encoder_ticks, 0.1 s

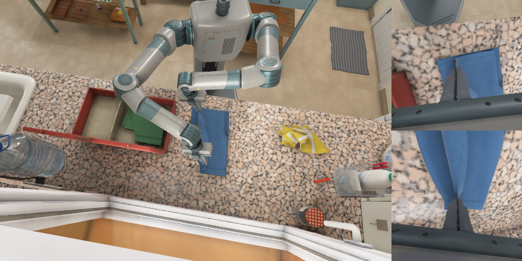R joints 107 37 -105 90 -82 64 -109, 733 -166 953, 29 24 -93, 26 91 32, 3. L joints 112 -13 -97 91 110 -93 84, 446 -161 963, 7 23 -97, 27 93 24, 3. Torso joints 602. Base. Camera 905 -245 1987, -31 5 -95, 12 99 1
3263,2465,857,3076,1120,2774,806,3,3326,1906,949,3084,3303,995,3007,3,602,0,0,2048

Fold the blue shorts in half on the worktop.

3250,2476,846,3086,1113,2746,807,0,3295,1888,931,3083,3274,1002,3023,0,602,0,0,2048
